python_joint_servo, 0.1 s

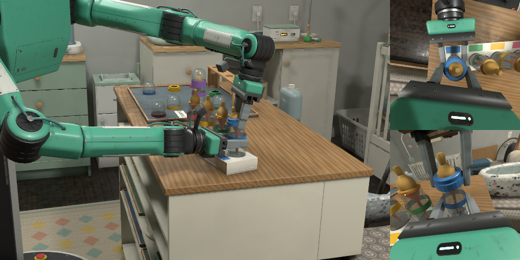R joints 50 22 -73 76 -51 -3 -74, 746 42 917, 66 74 -14, 75 -66 0, 49. L joints 81 5 -83 41 -88 93 -110, 744 39 971, -19 -13 -97, -56 83 0, 52. Torso joints 691. Base. Camera 1116 -1316 1385, -33 90 -30, 94 35 1
right.servo_j([0.878, 0.392, -1.276, 1.335, -0.892, -0.051, -1.288])
right.gripper.move(0.049)
left.servo_j([1.422, 0.088, -1.440, 0.716, -1.542, 1.615, -1.923])
left.gripper.move(0.052)
torso.move(0.691)
base.move(0.000, 0.000, 0.000)

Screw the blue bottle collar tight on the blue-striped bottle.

right.servo_j([0.881, 0.392, -1.280, 1.334, -0.891, -0.052, -1.288])
right.gripper.move(0.040)
left.servo_j([1.410, 0.103, -1.414, 0.713, -1.514, 1.603, -1.791])
left.gripper.move(0.042)
